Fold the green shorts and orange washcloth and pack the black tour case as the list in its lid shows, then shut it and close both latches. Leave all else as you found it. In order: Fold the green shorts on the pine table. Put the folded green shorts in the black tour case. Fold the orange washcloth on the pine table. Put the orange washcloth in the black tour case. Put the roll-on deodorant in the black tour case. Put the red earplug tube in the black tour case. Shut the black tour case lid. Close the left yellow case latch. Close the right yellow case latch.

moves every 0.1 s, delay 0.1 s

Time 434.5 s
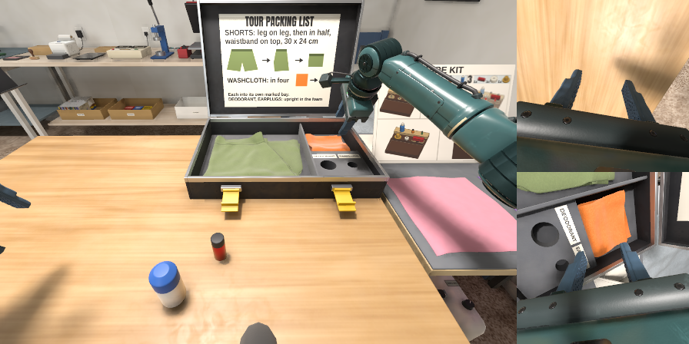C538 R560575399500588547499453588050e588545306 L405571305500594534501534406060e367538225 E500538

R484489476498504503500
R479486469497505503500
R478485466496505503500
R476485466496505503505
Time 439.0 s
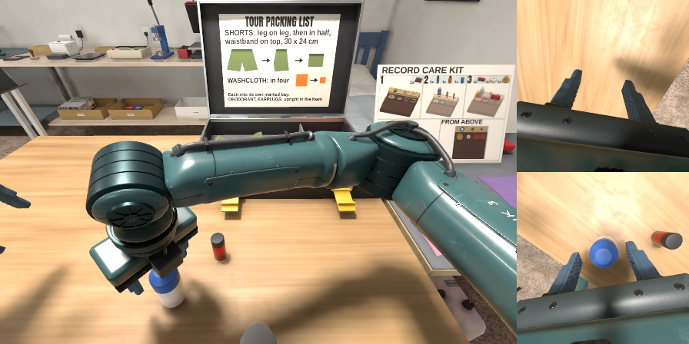C538 R462589297480597516563500577065e544543310 L405571305500594534501534406060e367538225 E500538

R499517500
R500516500
R500513500
R500509500
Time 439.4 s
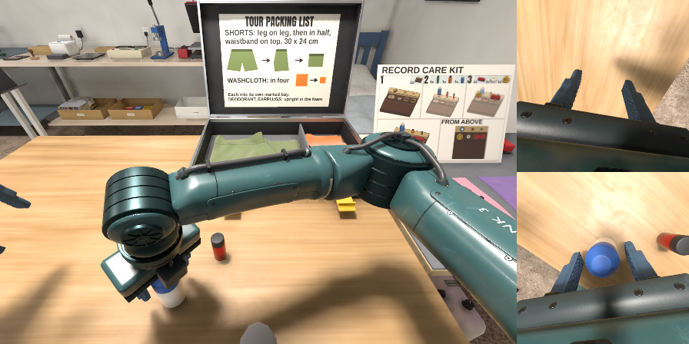C538 R462596297480597516563500577061e544547310 L405571305500594534501534406060e367538225 E500538

R500504500
hold
hold
R500500500500501500495
hold
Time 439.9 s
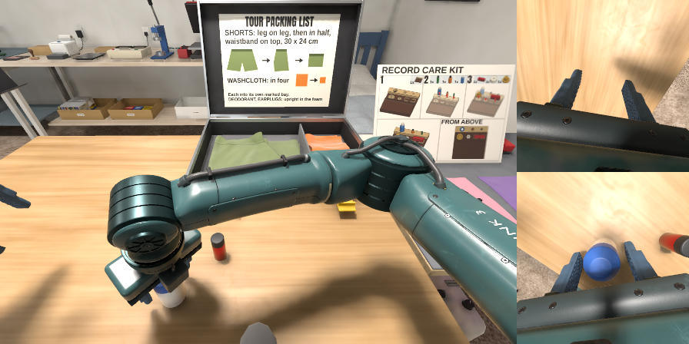C538 R462597297480597516563500577061e544548310 L405571305500594534501534406060e367538225 E500538

R500500500500500500495
hold
R500500500500500500496
hold
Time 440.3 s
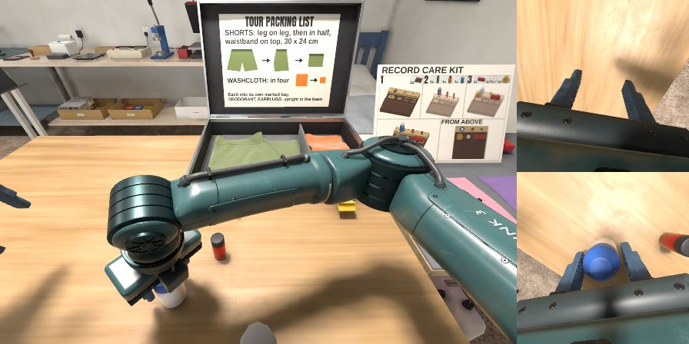C538 R462597297480597516564500577052e544548310 L405571305500594534501534406060e367538225 E500538

R500500500500500500495
hold
R500500500500500500495
hold
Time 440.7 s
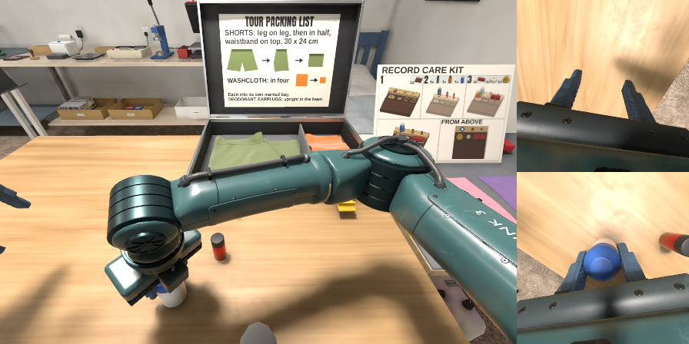C538 R462597297480597516564500577044e544548310 L405571305500594534501534406060e367538225 E500538

hold
hold
R500500500500500500505
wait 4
R500492500
R500483500
R501472500500499500500
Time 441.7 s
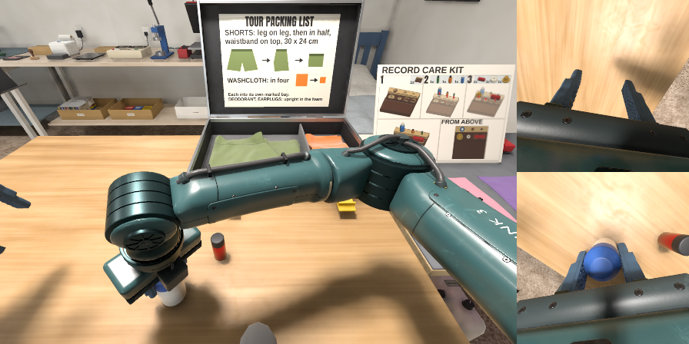C538 R462595297480597516564500577043e544548310 L405571305500594534501534406060e367538225 E500538

R502466501
R506464505500502500500
R511465509500505500500
R519468515500507500500e518482502
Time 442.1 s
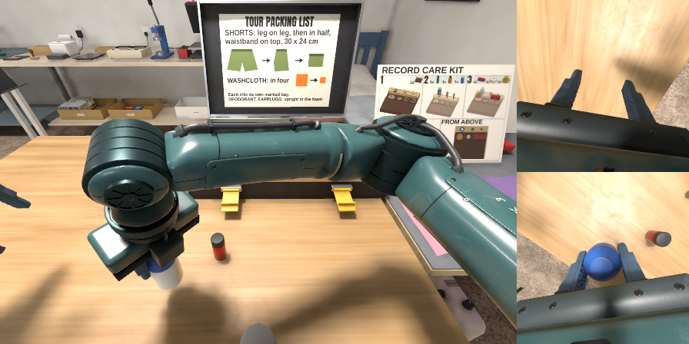C538 R464581299480597517565500576043e545541311 L405571305500594534501534406060e367538225 E500538

R525471519500507500500e525483502
R529479521500507499500
R529486522500507499500
R528492523500507500500
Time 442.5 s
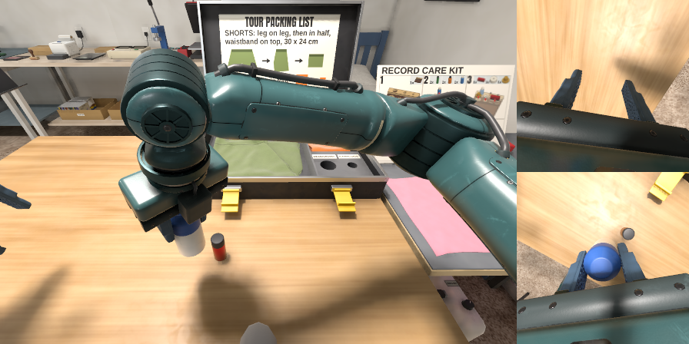C538 R474571307482597519573500569043e554535311 L405571305500594534501534406060e367538225 E500538

R527496523500508500500
R528499524500509500500
R528499524500508500500
R529499525500508500500
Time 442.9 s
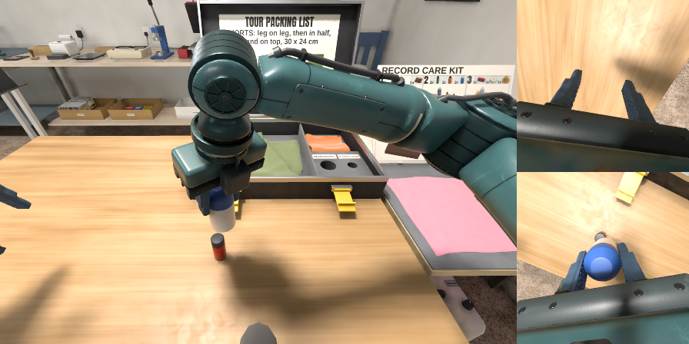C538 R486569317484597521580500559043e565535311 L405571305500594534501534406060e367538225 E500538

R530499526500509500500
R530499527500509500500
R530498527501508500500
R530498527501508500500
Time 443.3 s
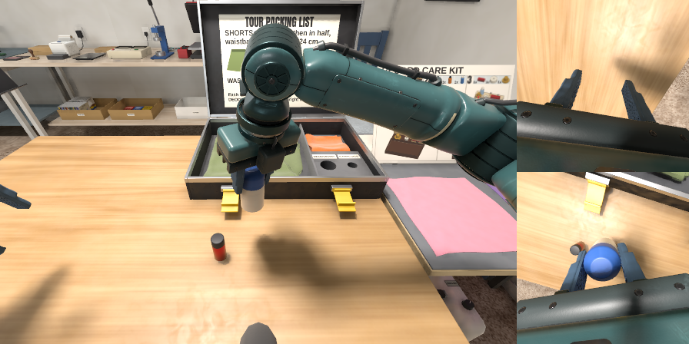C538 R499569328487597522587500549043e576537309 L405571305500594534501534406060e367538225 E500538

R530499528500508500500
R531499529500509500500
R530499528500509500500
R530499528500508500500e514496494
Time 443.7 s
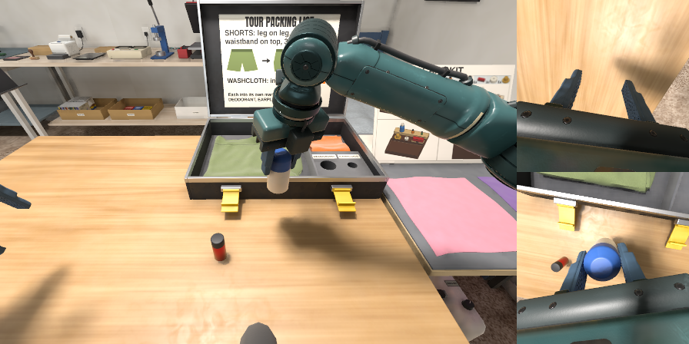C538 R512569340490597524593500538043e585538307 L405571305500594534501534406060e367538225 E500538

R530499529500508500500
R530499529501508500500
R530499529501509500500
R528499529500509500500
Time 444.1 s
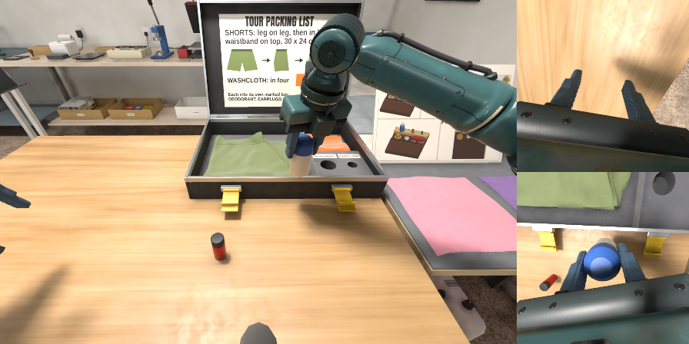C538 R525568353493597525597500526043e591537304 L405571305500594534501534406060e367538225 E500538

R527499529500508500500
R527500529501508499500
R527500529501508499500
R527503531500507500500
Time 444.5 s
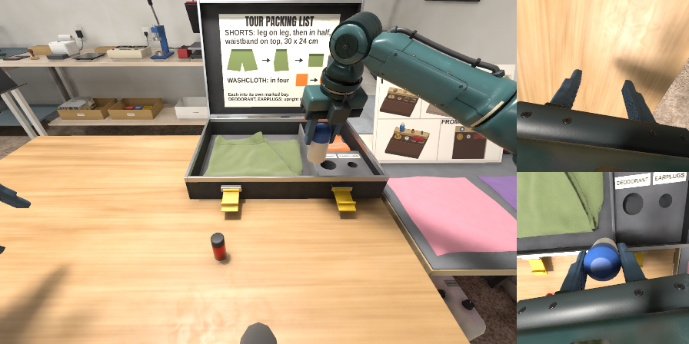C538 R537568365497597526599500514043e592537304 L405571305500594534501534406060e367538225 E500538

R528506534500506500500
R527512534501505500500
R524516531501505500500
R516521521501504500500e496504502
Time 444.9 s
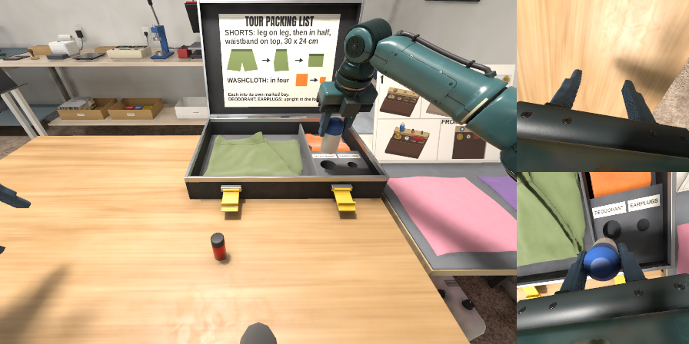C538 R549572379499597525600500505043e590537305 L405571305500594534501534406060e367538225 E500538

R507524511501503500500
R502524504
R501521501500501500500
R500511500
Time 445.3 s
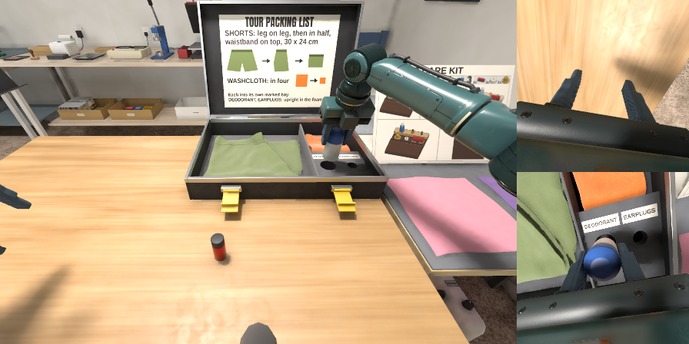C538 R552582384500597526600500501043e589541306 L405571305500594534501534406060e367538225 E500538

R499503499
hold
hold
R500502500
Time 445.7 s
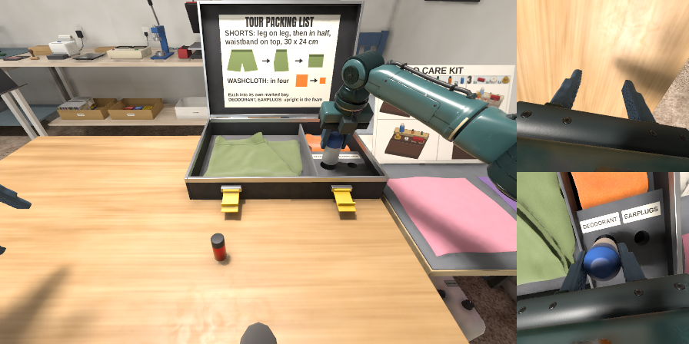C538 R552584384500597526600500501043e589542305 L405571305500594534501534406060e367538225 E500538

R500504501
R500505501
R500504501
R500504500
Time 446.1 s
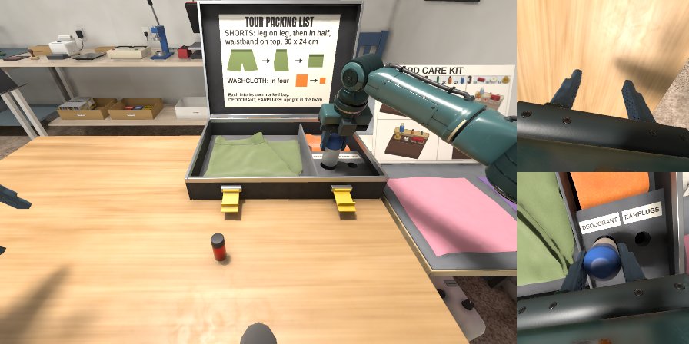C538 R552586384500597526600500501043e589543305 L405571305500594534501534406060e367538225 E500538

R500504500
R500503500
R500503500
hold
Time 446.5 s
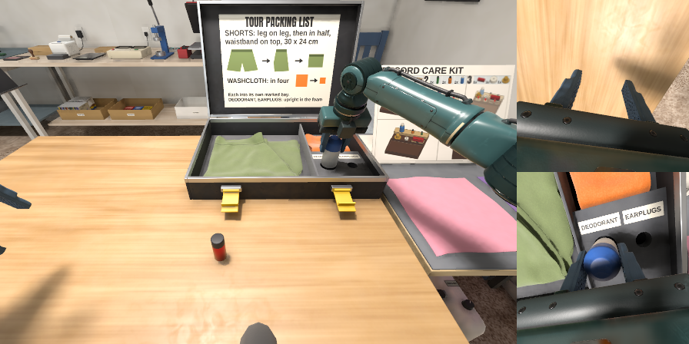C538 R552587384500597526600500501043e589544305 L405571305500594534501534406060e367538225 E500538

hold
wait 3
R500500500
R501501500
R501504500
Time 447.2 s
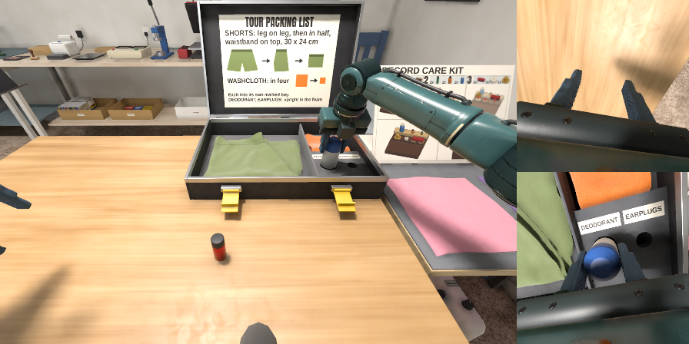C538 R552588384500597526600500501043e589544305 L405571305500594534501534406060e367538225 E500538

R500505500
R500505500
R500505500
R500505500
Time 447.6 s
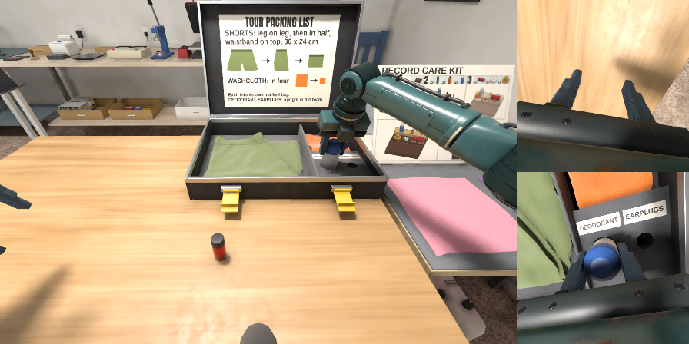C538 R552590384500597526600500501043e589545305 L405571305500594534501534406060e367538225 E500538

R500505500
R500505500
R500505499
R500505499
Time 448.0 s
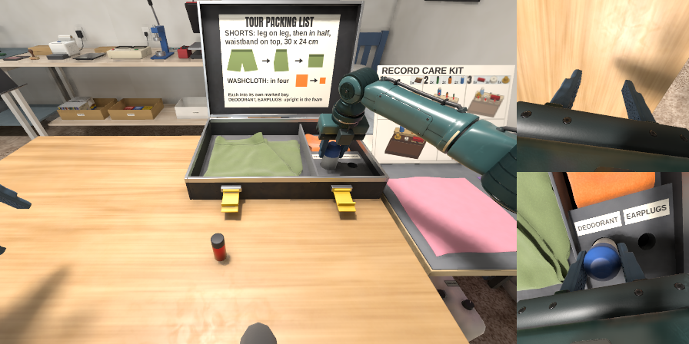C538 R552592384500597526600500501043e589546305 L405571305500594534501534406060e367538225 E500538

R500505500
R500505500
R500505500
R500505500
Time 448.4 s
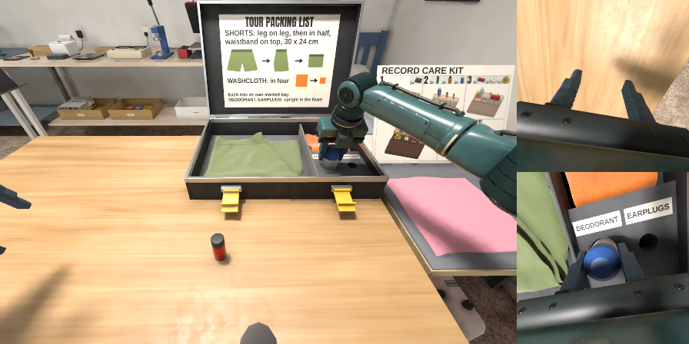C538 R552595384500597526600500501043e589548305 L405571305500594534501534406060e367538225 E500538

R500505500
R500505500
R500505500
R500505500
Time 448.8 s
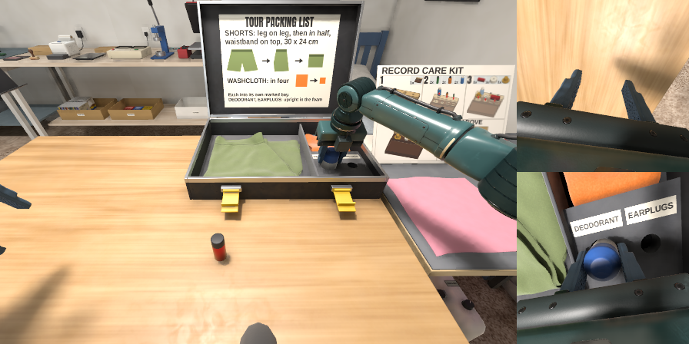C538 R552597384500597526600500501043e589549305 L405571305500594534501534406060e367538225 E500538

R500505499
R500500500
hold
hold
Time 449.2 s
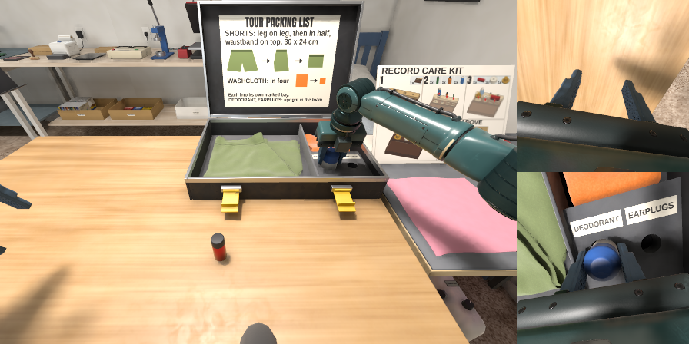C538 R552597384500597526600500501043e589549305 L405571305500594534501534406060e367538225 E500538

hold
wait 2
R500500500500500500512
hold
hold
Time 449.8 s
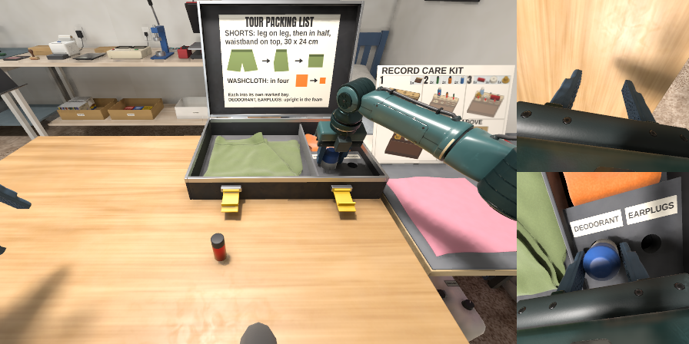C538 R552597384500597526600500501054e589549305 L405571305500594534501534406060e367538225 E500538

hold
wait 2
R500492499
R500482499
R500472499
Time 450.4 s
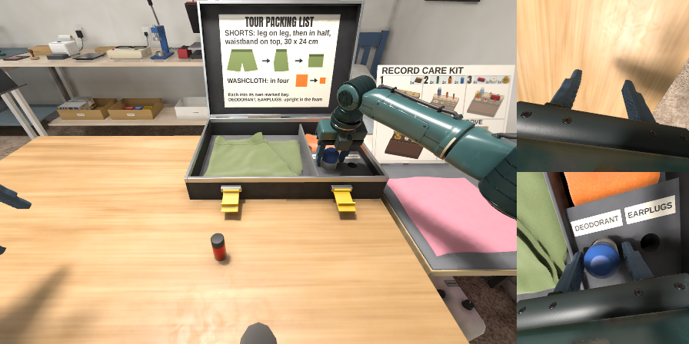C538 R552595384500597526600500501055e589548305 L405571305500594534501534406060e367538225 E500538

R499466497
R496465492500498501500
R493469485499497501497
R487474477499495500500
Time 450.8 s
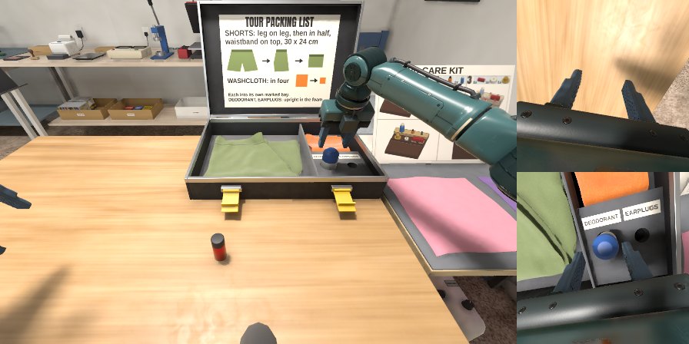C538 R551581382499597526600500503055e590543305 L405571305500594534501534406060e367538225 E500538

R481479471500494500500e510491495
R478488470500493500500e509494495 Le500500501
R478496471499493500500
R475500473499492500500
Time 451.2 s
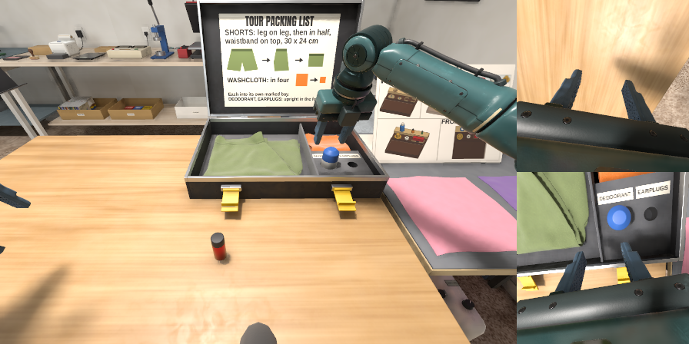C538 R543573370497596526599500512052e594539303 L405571305500594534501534406060e367538225 E500538

R473502475500491500500
R470501475500491500500
R469501475499491500497
R467501475499491500500
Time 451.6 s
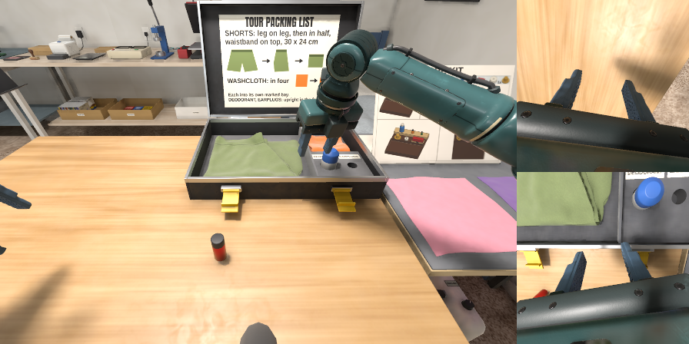C538 R531573359493596526597500524052e594541303 L405572305500594534501534406060e367538225 E500538

R466502476500491500500
R465502476500491500500
R465502477500491500500e483496507
R466501476499492500500e482495507
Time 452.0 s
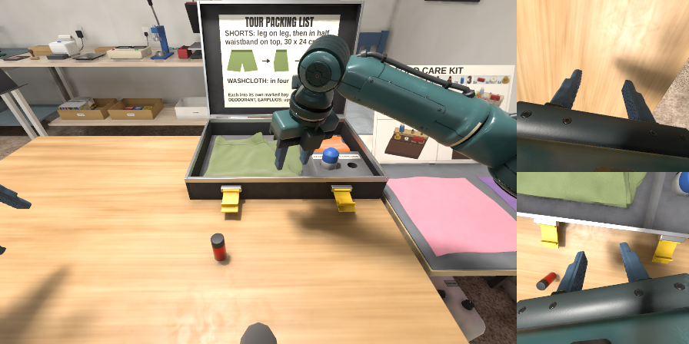C538 R517574348490597524593500537049e589541306 L405571305500594534501534406060e367538225 E500538

R467502476499492500500e481499507
R467502476500491500500
R469503476500491500500
R471504476500492500500
